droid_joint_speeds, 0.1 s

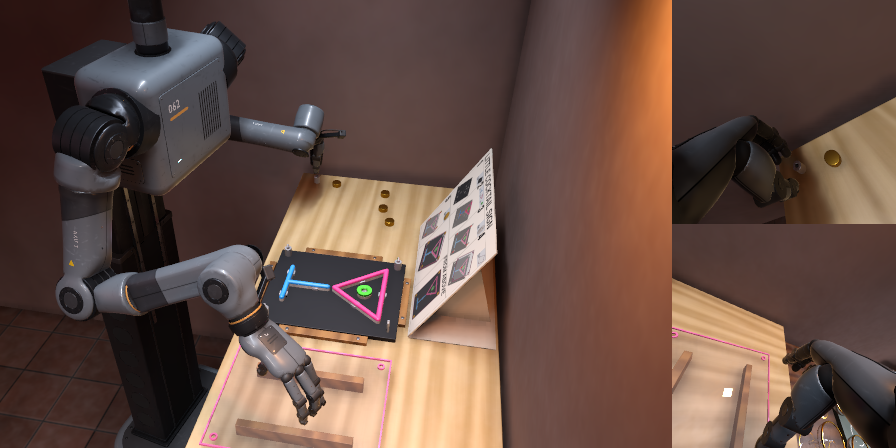R joints -8 18 -1 126 6 -83 23, 481 -335 170, 0 1 -100, 97 -26 0, 96, tips 17 -13 122, 29 106 123, 6 107 125, -18 107 121. L joints -46 16 9 128 -12 -94 103, 171 503 74, 0 -2 -100, 38 -93 2, 30, tips 16 -24 124, 26 -70 124, 6 -70 124, -13 -40 67. Torso joints 813. Base. Camera 798 -937 1006, -29 75 -59, 93 37 1

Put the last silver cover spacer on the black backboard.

[0.00, 0.00, 0.00, 0.01, 0.00, 0.00, 0.00, 0.00, 0.000, 0.000, 0.000, 0.000, 0.000, 0.000, 0.000, 0.000, 0.000, 0.000, 0.000, 0.000, 0.10, -0.01, 0.18, -0.12, 0.10, -0.06, 0.01, 0.68, 0.000, 0.000, 0.000, 0.000, 0.000, 0.000, 0.000, 0.000, 0.000, 0.000, 0.000, 0.000, -0.001, 0.000, 0.000, 0.00]
